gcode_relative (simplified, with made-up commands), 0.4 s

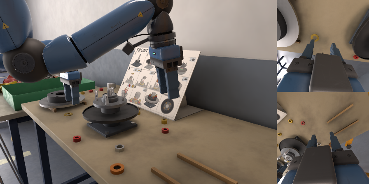R 464 -395 188, 14 -6 -99, -42 -91 -1, 47. L 388 76 76, 0 0 -100, 0 -100 0, 57. Base. Camera 41 -772 341, 62 74 -26, 76 -65 -2

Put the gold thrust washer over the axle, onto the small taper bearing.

T1 G91 G1 X0.0 Y0.0 Z0.0 A0.0 B0.0 C0.0 S47.1
T2 G91 G1 X-10.5 Y30.4 Z-38.5
